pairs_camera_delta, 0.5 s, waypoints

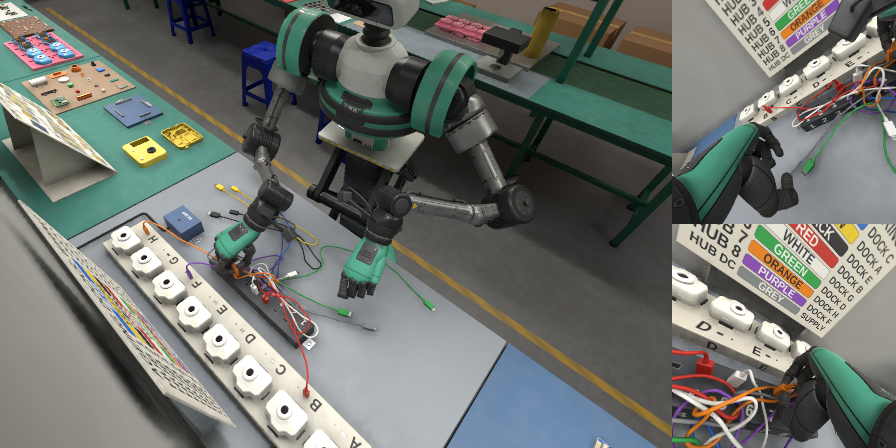R -247 117 877, -19 74 65, -80 27 -54, 0, tips 15 35 106, 19 54 111, 6 45 62, -10 43 56, -22 42 50. L 38 143 813, -5 67 74, 51 -62 60, 14, tips 17 -26 107, 17 -67 108, 6 -43 75, -10 -40 67, -21 -39 59. Base. Camera 796, 6 -67 -74

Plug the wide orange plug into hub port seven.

R: position x=+0 y=+8 z=+9 rotation rx=+0.8 ry=-2.0 rz=-2.5 grip=+1 thumb thumb_x=+5 thumb_y=+21 thumb_z=-14 index index_x=+6 index_y=-24 index_z=-21 middle middle_x=+0 middle_y=+0 middle_z=+0 ring ring_x=+0 ring_y=+0 ring_z=+0 little little_x=+1 little_y=-1 little_z=+1 | L: position x=+0 y=+1 z=+0 rotation rx=+0.1 ry=+0.0 rz=+0.0 grip=+1 thumb thumb_x=+0 thumb_y=+0 thumb_z=+0 index index_x=+0 index_y=+0 index_z=+0 middle middle_x=+0 middle_y=+0 middle_z=+0 ring ring_x=+0 ring_y=+0 ring_z=+0 little little_x=+0 little_y=+0 little_z=+0 | base forward=+0 left=+0 turn_left=+0.0
